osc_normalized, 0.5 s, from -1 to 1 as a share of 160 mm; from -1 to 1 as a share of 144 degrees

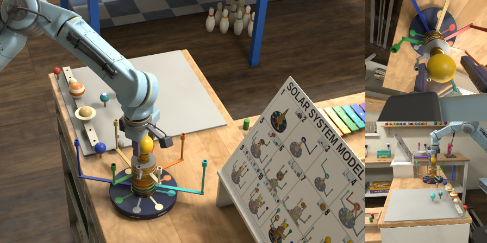R 559 -180 187, 0 0 -100, 74 67 0, 63. Base. Camera 239 -1226 1236, 29 70 -66, 94 -35 4

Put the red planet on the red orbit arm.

[-0.034, 0.098, 0.264, 0.000, 0.000, 0.027, -0.68, 0.000, 0.000, 0.000]
